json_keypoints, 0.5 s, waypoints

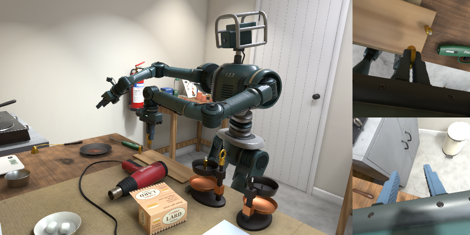R 635 -411 1071, 49 -56 -67, -75 -66 1, 45. L 500 -9 995, 0 0 -100, 31 -95 0, 7. Base. Camera 947 1052 1394, -46 -85 -25, -88 47 5
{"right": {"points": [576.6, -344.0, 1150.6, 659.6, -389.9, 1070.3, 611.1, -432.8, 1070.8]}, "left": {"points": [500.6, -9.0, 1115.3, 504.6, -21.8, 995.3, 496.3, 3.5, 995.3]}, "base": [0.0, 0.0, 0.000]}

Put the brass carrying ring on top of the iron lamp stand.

{"right": {"points": [576.7, -343.7, 1150.7, 659.8, -389.5, 1070.4, 611.0, -432.7, 1070.9]}, "left": {"points": [479.6, 158.7, 1173.4, 484.3, 150.3, 1053.3, 473.8, 167.9, 1053.4]}, "base": [-0.1, 0.2, 0.000]}
